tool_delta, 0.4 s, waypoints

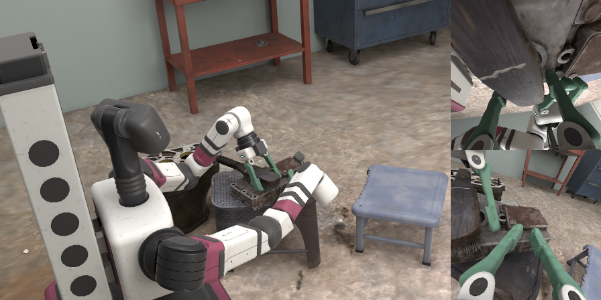R 124 872 1463, -25 28 93, 97 0 26, 14. L 33 870 1431, 35 87 -34, 70 0 71, 70. Camera 1178, -5 46 88, 99 11 0

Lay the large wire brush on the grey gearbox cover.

R492500502501499500501 L482500458500498500501
